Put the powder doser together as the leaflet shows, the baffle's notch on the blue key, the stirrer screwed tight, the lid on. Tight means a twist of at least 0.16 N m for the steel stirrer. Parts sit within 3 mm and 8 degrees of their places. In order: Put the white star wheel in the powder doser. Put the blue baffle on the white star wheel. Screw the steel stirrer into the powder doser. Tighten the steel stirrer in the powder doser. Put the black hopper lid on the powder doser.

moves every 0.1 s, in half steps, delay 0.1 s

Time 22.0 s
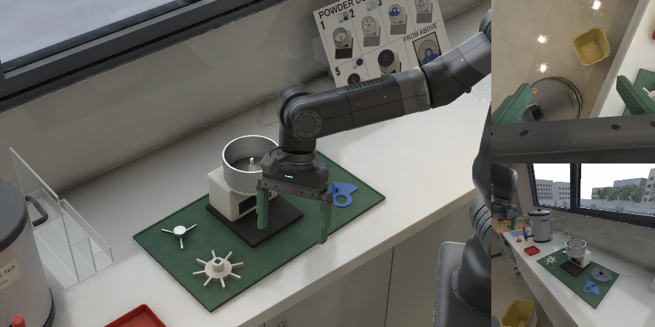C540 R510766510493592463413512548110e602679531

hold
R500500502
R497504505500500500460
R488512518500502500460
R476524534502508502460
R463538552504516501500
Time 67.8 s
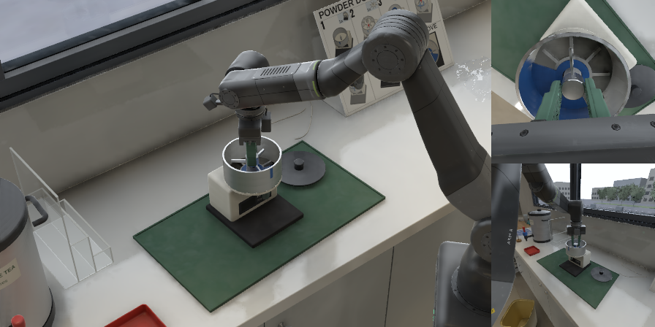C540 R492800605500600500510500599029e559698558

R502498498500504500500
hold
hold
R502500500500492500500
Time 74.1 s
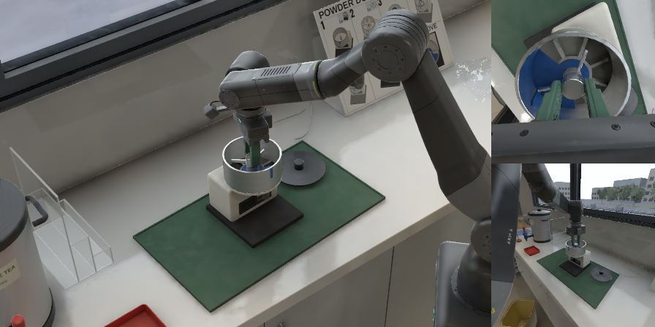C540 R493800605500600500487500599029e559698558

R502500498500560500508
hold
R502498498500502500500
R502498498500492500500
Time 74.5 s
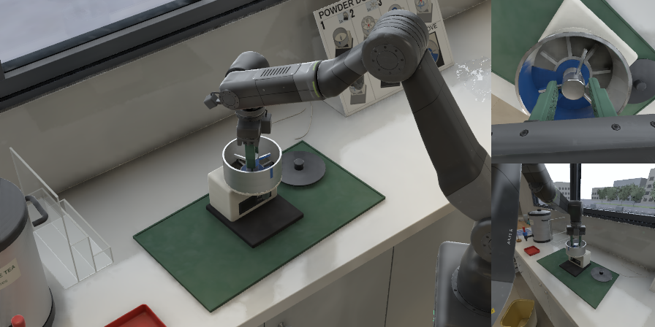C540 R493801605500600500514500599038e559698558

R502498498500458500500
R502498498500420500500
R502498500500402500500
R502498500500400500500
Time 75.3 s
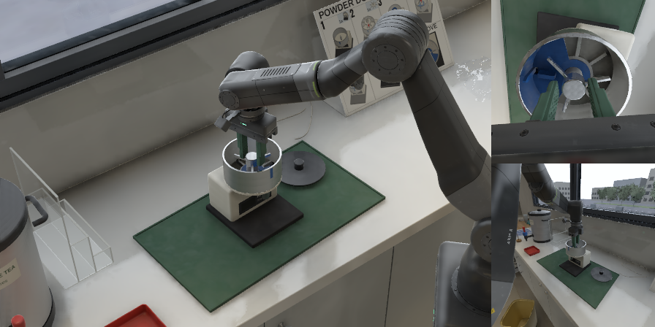C540 R493801605500600500414500552037e559698558

R502498500498400500500
R502500500500400500500
R502500498500398500500
R502498498500398500500
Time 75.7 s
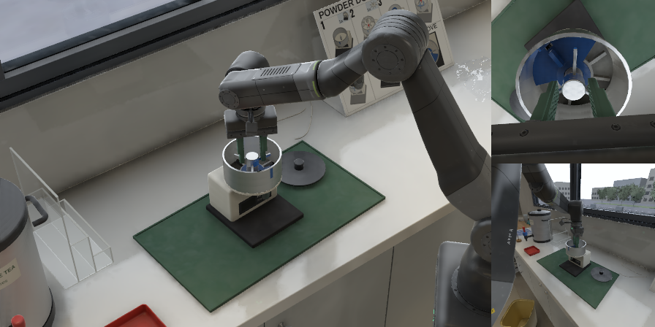C540 R493801605500600500405500469037e559698558

R502498498500400500500
R502498498500400500500
R502498500500400500500
R502498500500400500500
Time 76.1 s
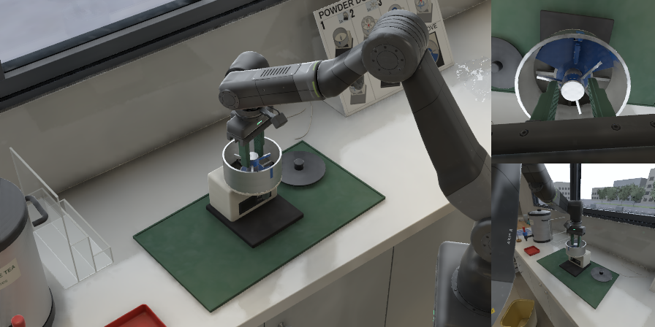C540 R492801605500600500453500412037e559698558

R502498500500400500500
R502500498500400500500
R502500498500400500500
R502498498500400500500
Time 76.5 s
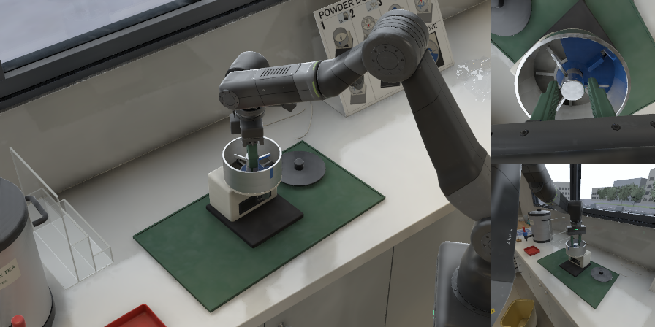C540 R493801605500600500517500401037e559698558

R502498498500400500500
R502498500500400500500
R502498500500398500500
R502498500500406500500
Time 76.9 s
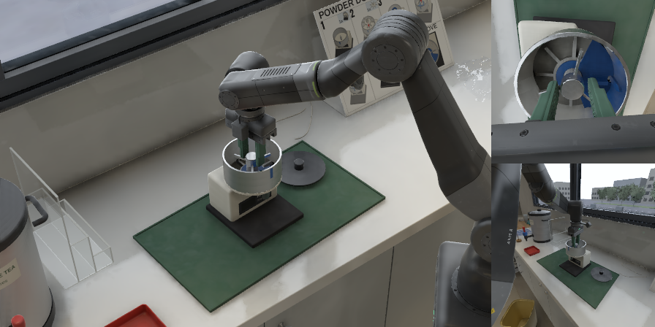C540 R493801605501600500586500449037e559698558

R504498497500442500500
hold
hold
R500498498500500502463
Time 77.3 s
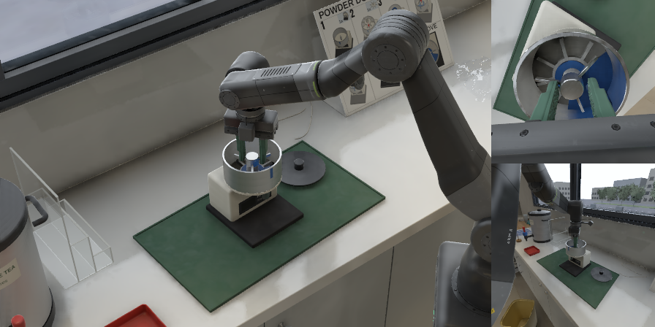C540 R493801605501600500596499472037e559698558

hold
R502498500
hold
hold
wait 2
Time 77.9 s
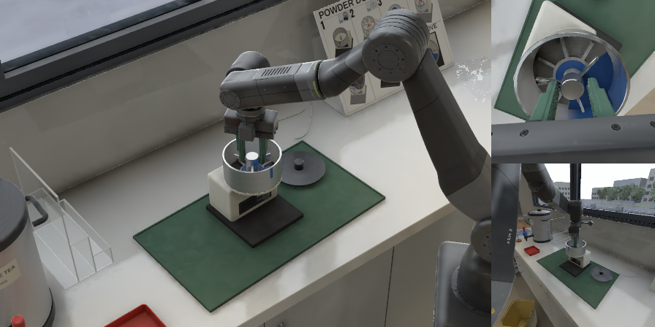C540 R493801605500600500596500472037e559698558

hold
hold
hold
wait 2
R504500497500542498500
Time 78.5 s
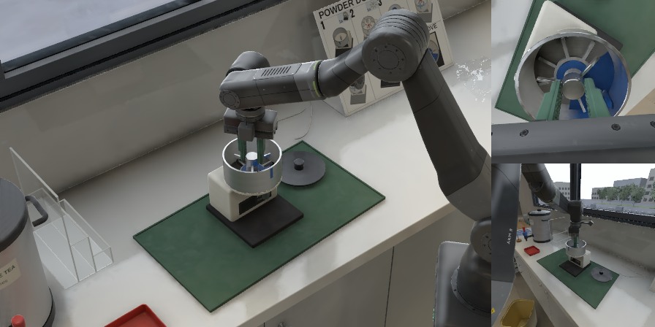C540 R492801605500600500596500472029e559698558

R504500497500584498500
R504500497500600500500
R504500497500600500500
R504500497498600500500
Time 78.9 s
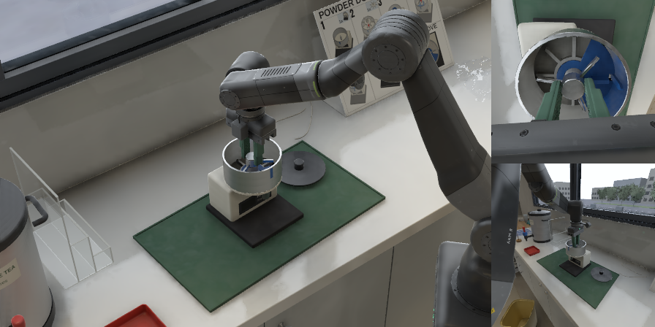C540 R492801605500600500564500423029e559698558

R504500497498602500500
R504500497500602498500
R504500497500600498500
R504500497498600500500
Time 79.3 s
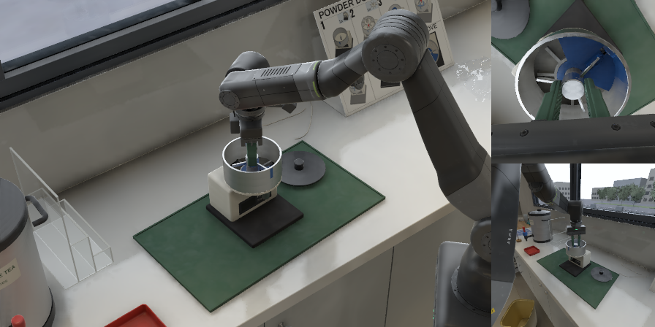C540 R492801605500600500493500400029e559698558

R504500497500600500500
R504500497500600500500
R504500497498602500500
R504500497498602500500
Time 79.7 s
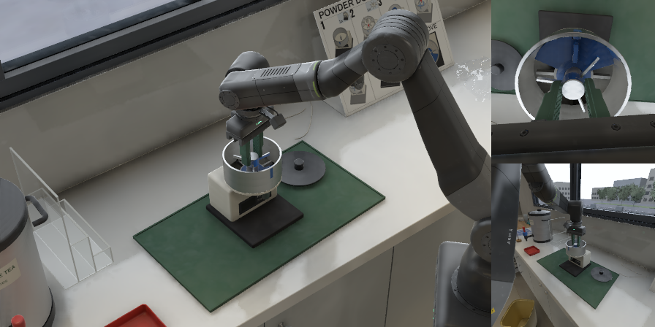C540 R492801605500600500427500432029e559698558

R504500497500600500500
R504500497500600500500
R504500497500600500500
R504500497500602500500
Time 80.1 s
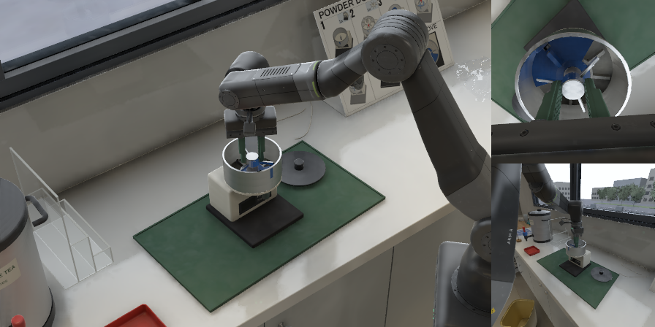C540 R492801605500600500400500502029e559698558

R504500497500602500500
R504500497500600500500
R504500497500600500500
R504500497500600500500
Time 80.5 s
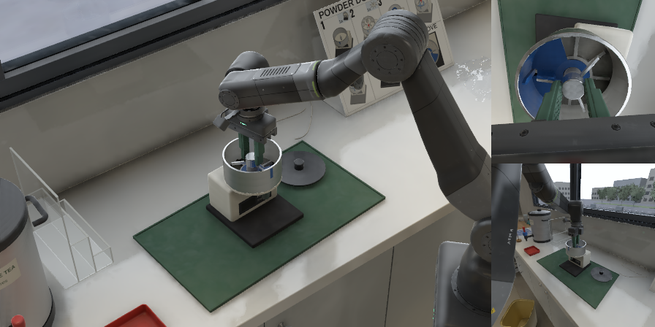C540 R492801605500600500436500577029e559698558

R504500497500602500500
R504500497500602500500
R504500497500596500500
R502500498500562500500
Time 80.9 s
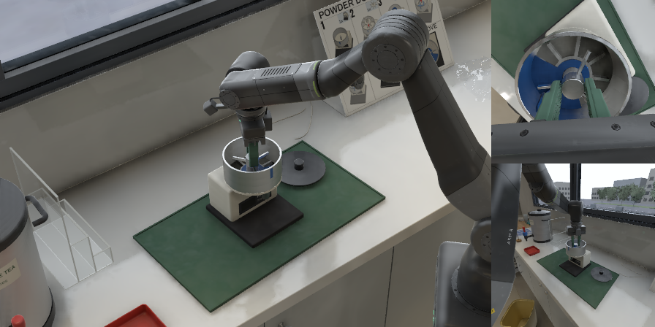C540 R493801605500600500495500600030e559698558

R502498498500524500500
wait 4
R501500496
hold
hold
R502498498500500500500
hold
hold
hold
R502498498500500500510
hold
hold
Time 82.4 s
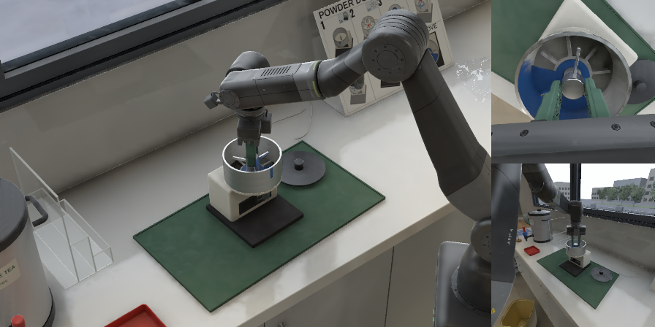C540 R493801605500600500513500599029e559698558

hold
hold
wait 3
R502488498
R504476499500502502500
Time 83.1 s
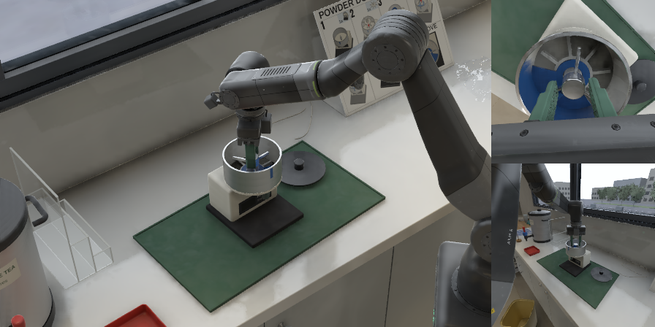C540 R493801605500600500513500599039e559698558

R509464507503504506500
R517460518503504510511
R527466535504504516500
R537476547505504520500
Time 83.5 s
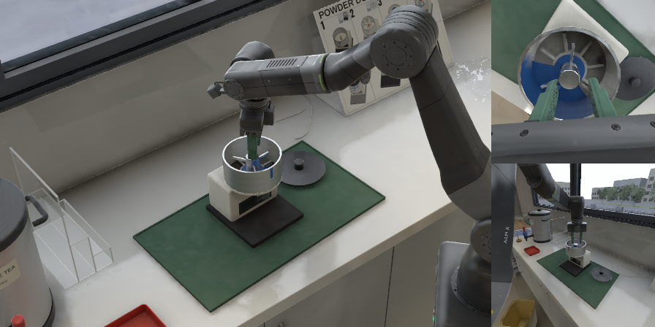C540 R495793608495600501515500599040e566694557

R544488557507504521500
R547496562507504523500
R547504562505506524500
R544512559505506524500
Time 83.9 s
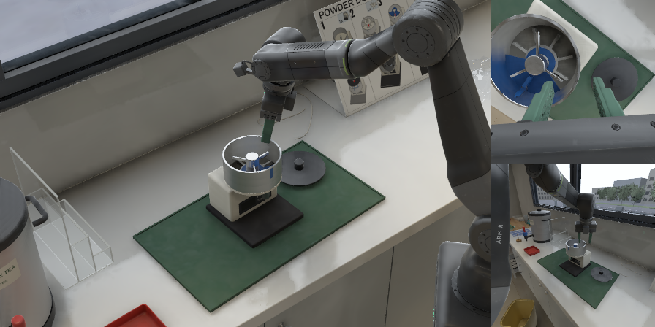C540 R504791621478597506519498598050e576690560

R540532553507506523500
R537550547507506525500
R530566542506506527500
R527576539506506527500
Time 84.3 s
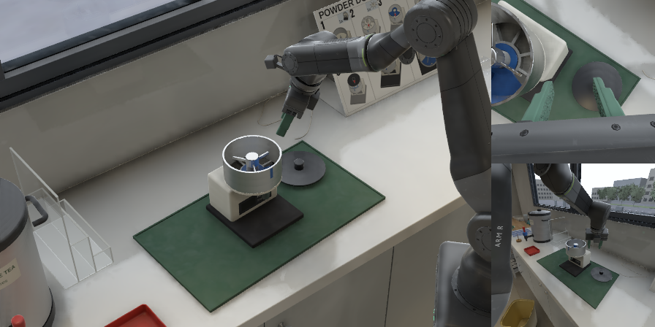C540 R512800633461591512524498597050e579691567

R525578537506504525500
R525578533505504524500
R522570527505504520500
R519560520502502514500
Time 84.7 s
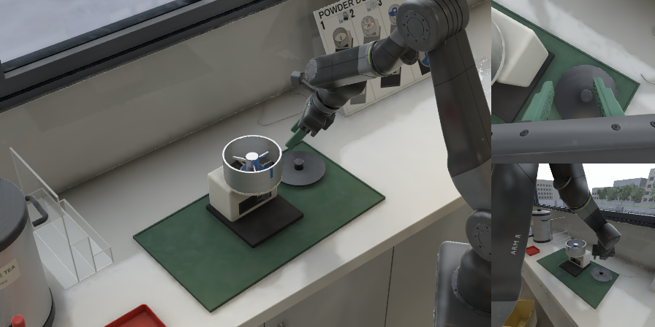C540 R517815640447583516527499596050e578695577

R512542511
R505526503500500502500
R502510500
R502502498
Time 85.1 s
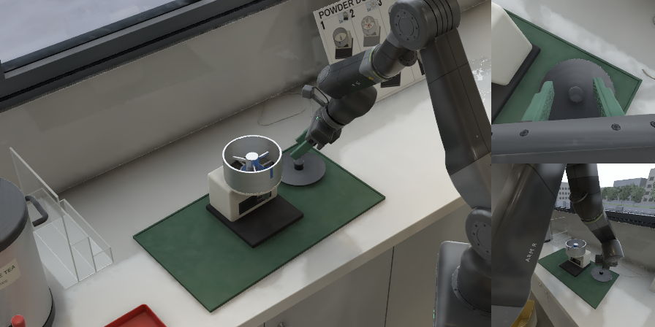C540 R519826644442579517528500596050e576701586

hold
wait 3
R501498496
hold
hold
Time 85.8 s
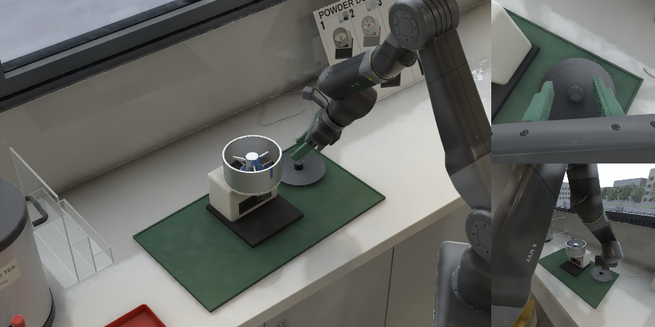C540 R519826643442579517528500596050e576701586

R500498498
hold
R502500498
R502508498
R500518500
R500530500
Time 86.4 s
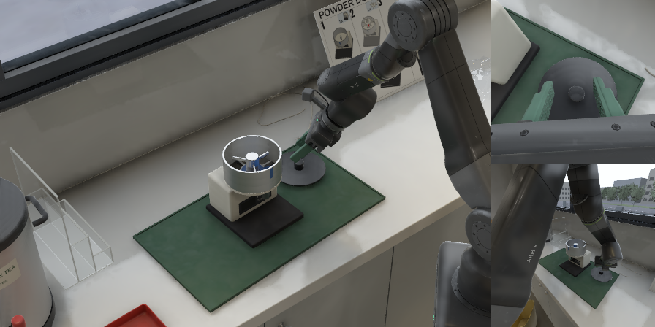C540 R519828643442579517528500596050e575702587

R500540500
R500536498
R502526498
R502516498
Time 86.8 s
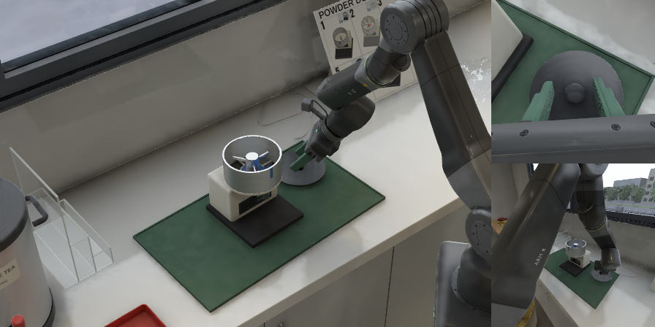C540 R519836644442579517528500596050e573707592

R502510498
hold
hold
R500498498500500502460
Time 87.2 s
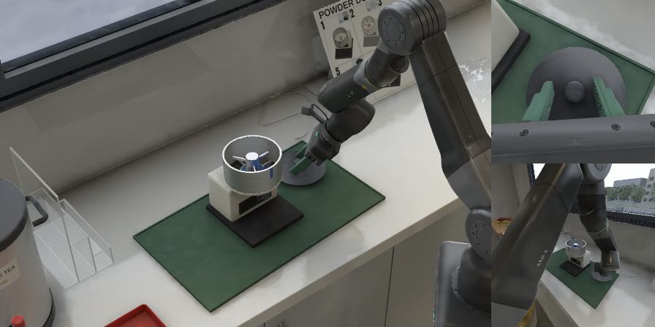C540 R519838644442579517528500596050e573708593

R500498498500500502460
R502498500500500500460
hold
R502498498500500500464
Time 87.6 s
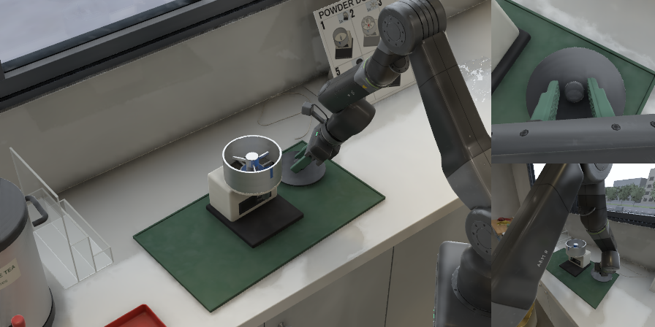C540 R519838644441579517528500596024e573708593

hold
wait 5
R502488498
R502474498
R499452494
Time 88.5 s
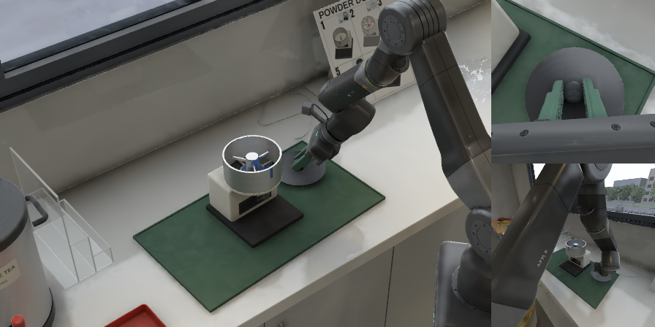C540 R519837644441579517528500596024e573707593

R497432492
R494414489
R494406487
R492400485
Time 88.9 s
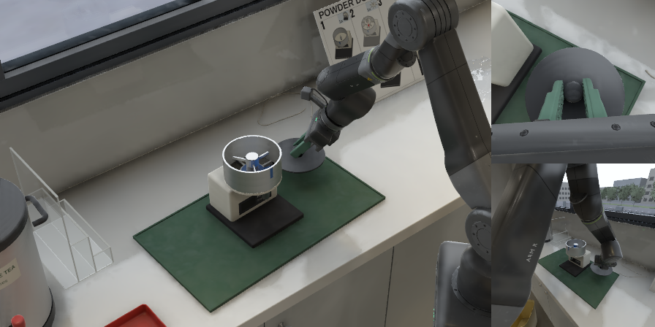C540 R518823643441579517528500596024e577700584

R490398483
R490396483
R490398483
R485410476
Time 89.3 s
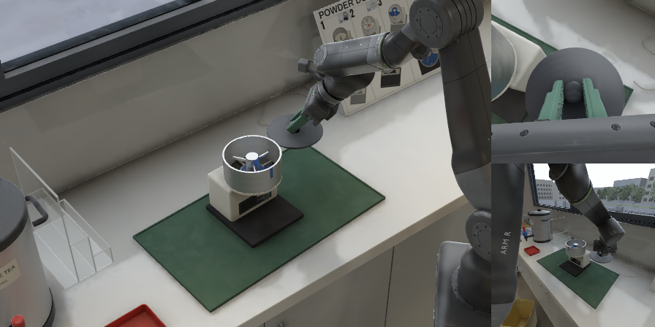C540 R516802640441579517528500596024e584690570

R477428467
R467454454
R458476441
R453490434
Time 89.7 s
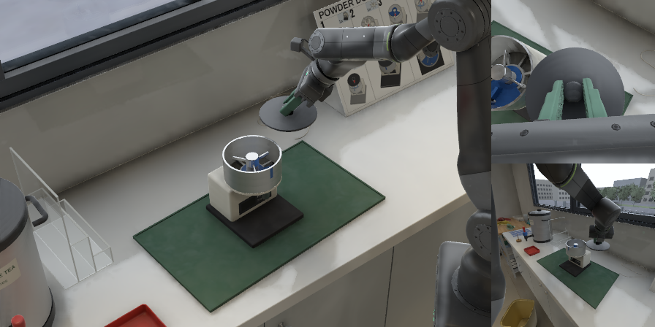C540 R510786631442579517528500596024e588685558

R450496430
R450498430
R452500432
R457502437
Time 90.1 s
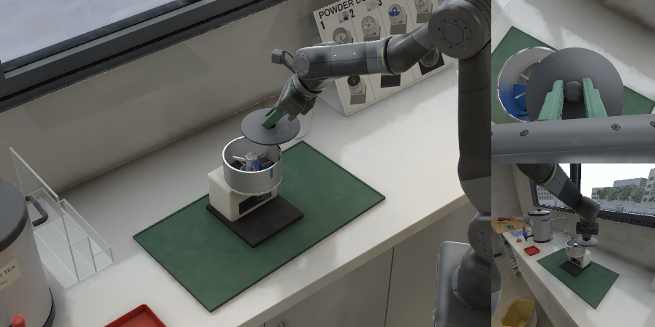C540 R498785617442579517528500596024e586684552

R462506447
R474512461
R485518476
R494516489
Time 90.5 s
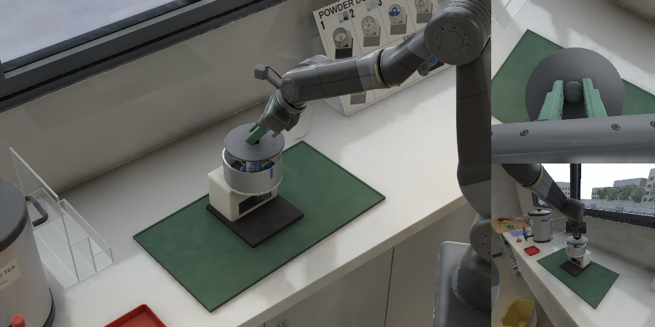C540 R491787607441579517528500596024e584685549

R499510496
hold
hold
hold
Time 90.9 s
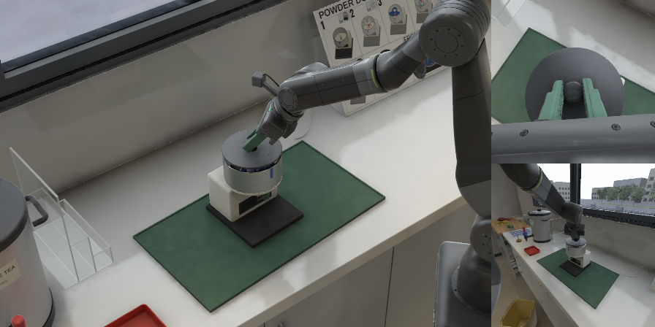C540 R490790606441579517528500596024e582685550

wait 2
R502500500
R502502500
R500506500
R502508500
R502510498
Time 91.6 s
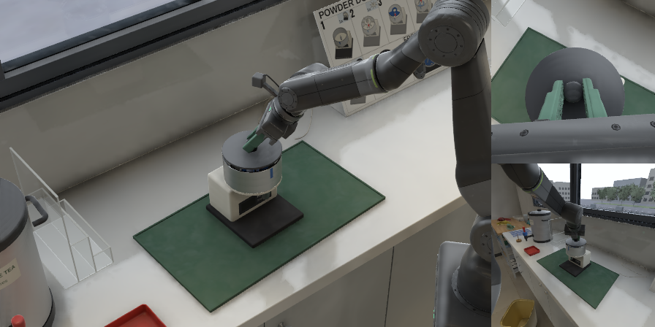C540 R490791606441579517528500596024e581686550

R502510498
R502508498
R502504500
hold
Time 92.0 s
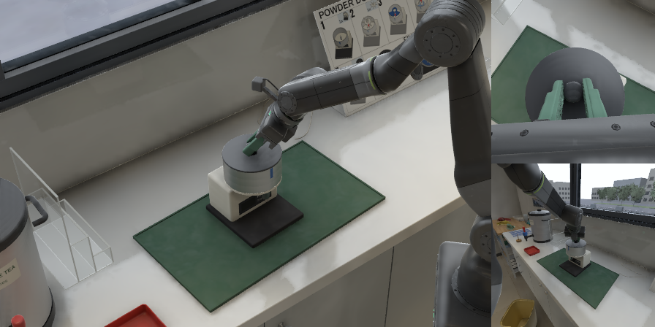C540 R490793606441579517528500596024e580686551

R502502498
hold
R502498500
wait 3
R502498498500500500514
hold
